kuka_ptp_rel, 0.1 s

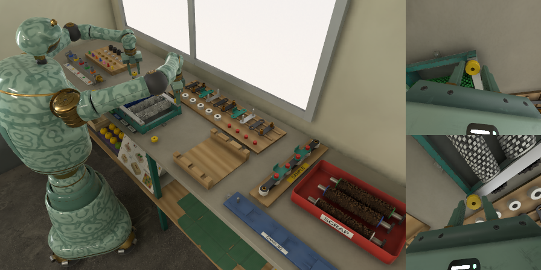R joints 114 30 -113 79 133 -93 98, 585 -198 84, -1 0 -100, 44 90 -1, 39. L joints 111 32 -107 80 -108 97 -99, 583 203 83, 0 0 -100, 91 -42 0, 39. Torso joints 267. Base. Camera -121 -1181 888, 50 56 -66, 74 -68 -2

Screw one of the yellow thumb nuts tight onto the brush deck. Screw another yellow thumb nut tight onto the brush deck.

R: PTP_REL {A1 -1.61, A2 0.39, A3 2.72, A4 0.05, A5 -1.06, A6 -2.01, A7 -11.51}
L: PTP_REL {A1 -0.57, A2 0.09, A3 0.95, A4 -0.18, A5 -0.85, A6 0.74, A7 12.40}
L: GRIP(45.1)
